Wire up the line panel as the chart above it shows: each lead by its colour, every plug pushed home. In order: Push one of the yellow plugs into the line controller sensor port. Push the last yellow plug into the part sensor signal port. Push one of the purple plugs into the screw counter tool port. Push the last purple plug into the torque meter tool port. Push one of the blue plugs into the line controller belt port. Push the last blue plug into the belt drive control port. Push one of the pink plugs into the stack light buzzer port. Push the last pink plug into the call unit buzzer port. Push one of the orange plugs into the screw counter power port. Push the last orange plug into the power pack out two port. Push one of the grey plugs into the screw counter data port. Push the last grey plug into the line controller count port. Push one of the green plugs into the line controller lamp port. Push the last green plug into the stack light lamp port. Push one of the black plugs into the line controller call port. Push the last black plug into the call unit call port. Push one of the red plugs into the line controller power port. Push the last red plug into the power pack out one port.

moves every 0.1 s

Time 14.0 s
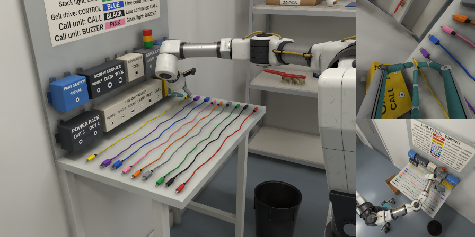C524 R505633624524564573480577439017t500485700i513507700m487507700e574567547

R501500509500502500500
R501506510
R501512507
R501513503
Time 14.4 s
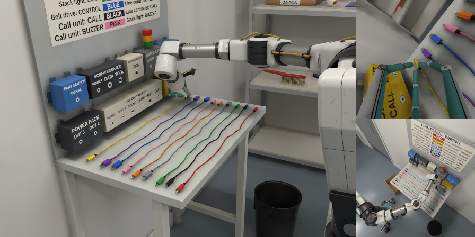C524 R505635627525564572479577439017t500485700i513507700m487507700e571568546

R500511501
R500506499
R501503498
hold
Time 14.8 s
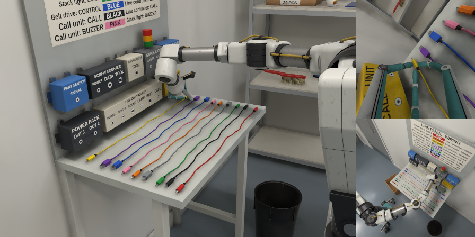C524 R505637627525564573479577440016t500485700i513506699m487506699e570569545

Ri500503501m499503501
hold
Ri501504501m499504501
Rt500491500i482492493m518492493
hold
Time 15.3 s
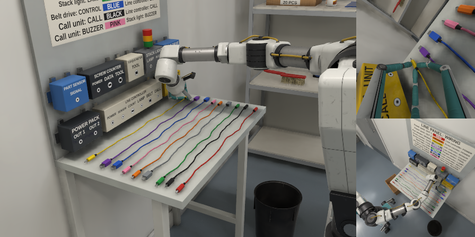C524 R505638627525564573479577439012t500479700i508502697m492502697e570570545

Ri485494494m514494494
Ri489500497m511500497
Rm511502497
hold
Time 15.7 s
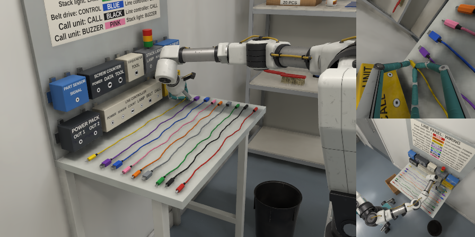C524 R505638627525564573479577439014t500476700i507502697m493502697e570570545

hold
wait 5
R500497498
hold
hold
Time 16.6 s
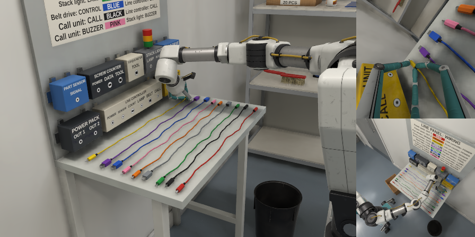C524 R505638627525564573479577439014t500476700i507502698m493502697e570570545

R502492497
R505486495
R508478491500499500500
R511472487500498500500
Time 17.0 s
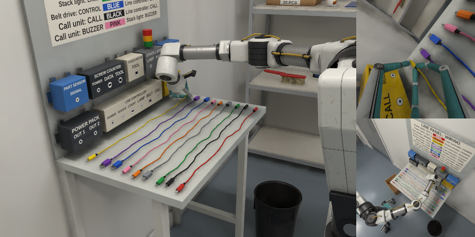C524 R506635626525564573479577439014t500476700i507502698m493502697e573568547

R513465480500495500500
R515461472500492500500
R515458462499488500500
R513457454499486500500
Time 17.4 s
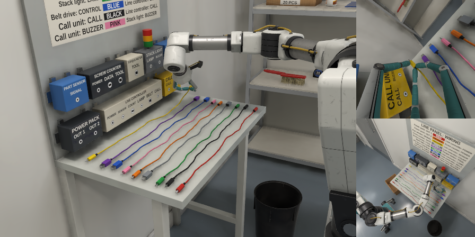C524 R511623619518564575484577438014t500476700i507502698m493502697e586562553

R509460446500483500500
R504464441500481499500
R498470438500479499500
R491475437500478499500
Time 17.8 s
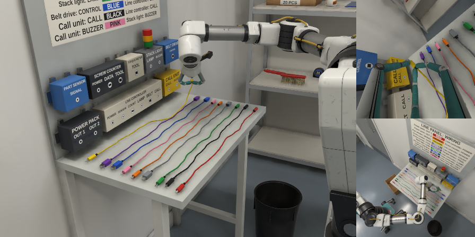C524 R512611601501564577498577436014t500476700i507502698m493502697e600557557

R484481437500478499500e511491501
R479486438500478499500e506492501
R475491439499478500500
R473494440499478500500
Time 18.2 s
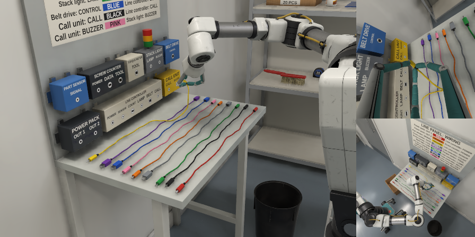C524 R505606580482564575515577438014t500476700i507502698m493502697e602554557

R470496441500478500500
R469498442500478500500
R468501442500477500500e487500498
R467503443500477500500e485500497
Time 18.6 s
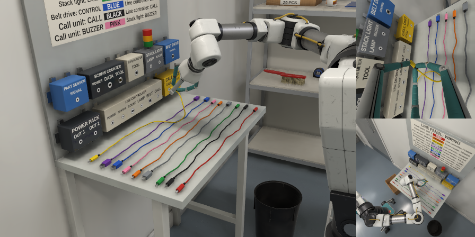C524 R495606560464564568530577444014t500476700i507502698m493502697e597554556

R467508445500477500500e485503497
R466513447500477500500e485507497
R466523454499476500500
R466531464499476500500
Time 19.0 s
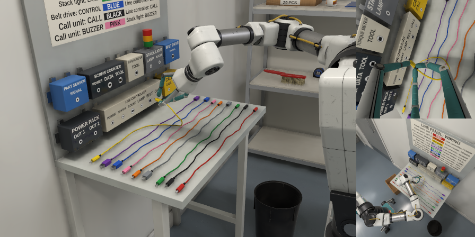C524 R483610541447564556544577454014t500476700i507502698m493503697e591555555

R466536482500477500500
R465534499500480500500
R465526512500484500500
R467517518500489501500e498508499
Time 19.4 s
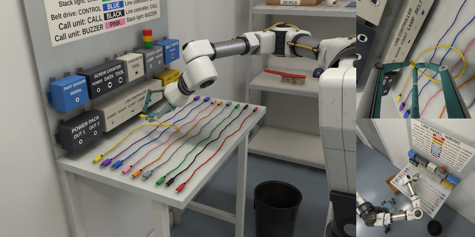C524 R470622537436565542555576465014t500476700i507502698m493503697e591562554

R472509517
R478504513
R486500508
hold
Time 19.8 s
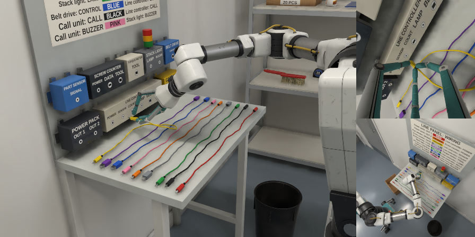C524 R462624542434564538556576468014t500476700i507502698m493503697e588563554

hold
R500499499
hold
hold
hold
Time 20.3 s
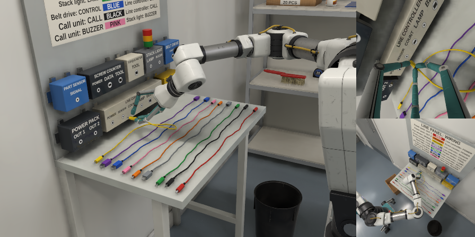C524 R461624542434564538556577468014t500476700i507502698m493503697e588563554

hold
R497500501500501500500
R493501503501502501500
R491501505501503501500
R491501504501502501500
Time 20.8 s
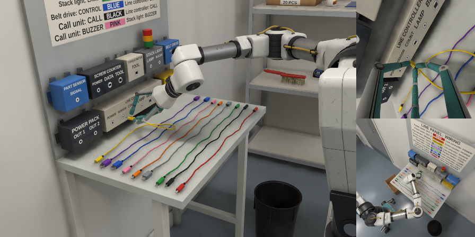C524 R459625543434564540555577467014t500476700i507502698m493503697e586563553

R492500504
R493499503
R493498503
R494497503
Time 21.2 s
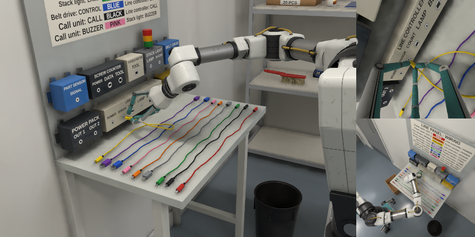C524 R457625545434563540554577467014t500476700i507502698m493503697e585564552

R496497502
hold
hold
hold
R495497502
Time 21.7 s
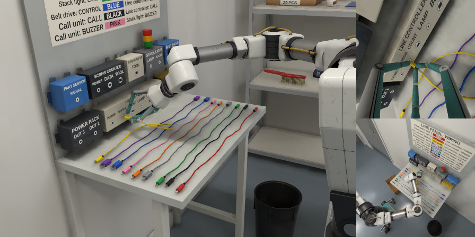C524 R456625545434563540554577467015t500476700i507504698m493504697e584564552

R492495505500500500500
R490494506
R491495506
R491494506500500500500i489494496m511495496
